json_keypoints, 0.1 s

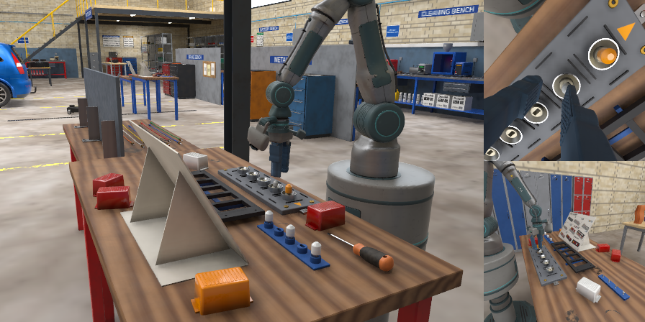R 338 -122 937, 0 -1 -100, 90 44 0, 31. Base. Camera 1073 883 1301, -50 -83 -25, -86 51 1
{"arm": {"points": [337.7, -121.0, 1057.0, 315.3, -132.7, 937.0, 361.1, -110.6, 937.0]}, "base": [0.0, 0.0, 0.000]}

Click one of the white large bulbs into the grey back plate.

{"arm": {"points": [356.5, -97.8, 1085.6, 334.0, -109.5, 965.5, 379.9, -87.3, 965.6]}, "base": [0.1, 0.0, 0.000]}
